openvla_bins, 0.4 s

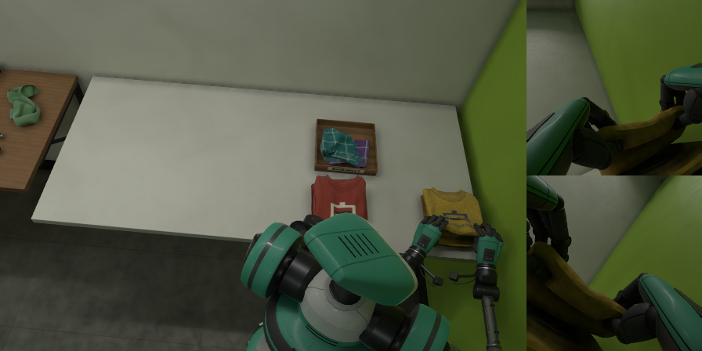R 730 182 1564, 16 -50 85, 9 -85 -51, 3, tips 16 37 125, 22 55 127, 2 54 127, -13 48 123, -28 49 109. L 613 170 1565, 65 -33 69, -16 83 54, 2, tips 16 -42 122, 19 -60 125, 4 -58 125, -12 -53 121, -27 -54 109. Base. Camera 2262, 2 -57 -82

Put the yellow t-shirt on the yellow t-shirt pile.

128 145 137 140 129 128 0 128 128 128 128 128 128 128 128 128 128 128 128 128 128 128 127 145 137 140 128 128 0 128 128 128 128 128 128 128 128 128 128 128 128 128 128 128 128 128 128
